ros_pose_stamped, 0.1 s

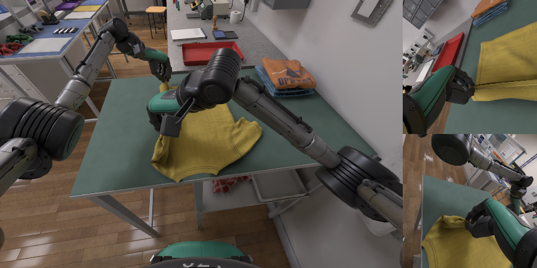R 389 86 1001, 6 9 -99, 49 87 11, 0, tips 16 44 122, 21 59 125, 4 56 125, -12 52 122, -28 54 110. L 699 149 954, 3 -4 -100, -64 77 -5, 0, tips 17 -45 121, 22 -59 125, 4 -57 124, -12 -54 122, -27 -56 110. Base. Head 0 45. Camera 124 0 1315, 63 0 -77, 0 -100 0
right_pose: {position: {x: 0.3888, y: 0.0865, z: 1.0015}, orientation: {x: 0.254, y: 0.966, z: 0.051, w: 0.016}}
right_gripper: {position: 0.0000}
right_thumb: {thumb_x: 0.0164, thumb_y: 0.0441, thumb_z: 0.1220}
right_index: {index_x: 0.0206, index_y: 0.0586, index_z: 0.1254}
right_middle: {middle_x: 0.0035, middle_y: 0.0556, middle_z: 0.1246}
right_ring: {ring_x: -0.0123, ring_y: 0.0516, ring_z: 0.1220}
right_little: {little_x: -0.0279, little_y: 0.0543, little_z: 0.1096}
left_pose: {position: {x: 0.6986, y: 0.1489, z: 0.9541}, orientation: {x: -0.340, y: 0.940, z: -0.025, w: 0.008}}
left_gripper: {position: 0.0000}
left_thumb: {thumb_x: 0.0172, thumb_y: -0.0448, thumb_z: 0.1212}
left_index: {index_x: 0.0215, index_y: -0.0588, index_z: 0.1251}
left_middle: {middle_x: 0.0042, middle_y: -0.0569, middle_z: 0.1237}
left_ring: {ring_x: -0.0123, ring_y: -0.0541, ring_z: 0.1216}
left_little: {little_x: -0.0274, little_y: -0.0559, little_z: 0.1096}
base: {forward: 0.0000, left: 0.0000, turn_left: 0.000}
head: {pan: -0.001, tilt: 0.785}

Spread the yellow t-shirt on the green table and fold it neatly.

right_pose: {position: {x: 0.3901, y: 0.0727, z: 0.9952}, orientation: {x: 0.271, y: 0.961, z: 0.059, w: 0.014}}
right_thumb: {thumb_x: 0.0180, thumb_y: 0.0586, thumb_z: 0.1158}
right_index: {index_x: 0.0207, index_y: 0.0457, index_z: 0.1205}
right_middle: {middle_x: 0.0040, middle_y: 0.0515, middle_z: 0.1227}
right_ring: {ring_x: -0.0123, ring_y: 0.0515, ring_z: 0.1219}
right_little: {little_x: -0.0270, little_y: 0.0546, little_z: 0.1096}
left_pose: {position: {x: 0.6999, y: 0.1419, z: 0.9517}, orientation: {x: -0.341, y: 0.940, z: -0.024, w: 0.009}}
left_thumb: {thumb_x: 0.0176, thumb_y: -0.0569, thumb_z: 0.1159}
left_index: {index_x: 0.0205, index_y: -0.0472, index_z: 0.1208}
left_middle: {middle_x: 0.0043, middle_y: -0.0543, middle_z: 0.1225}
left_ring: {ring_x: -0.0124, ring_y: -0.0540, ring_z: 0.1216}
left_little: {little_x: -0.0274, little_y: -0.0558, little_z: 0.1096}
base: {forward: 0.0000, left: -0.0001, turn_left: 0.000}
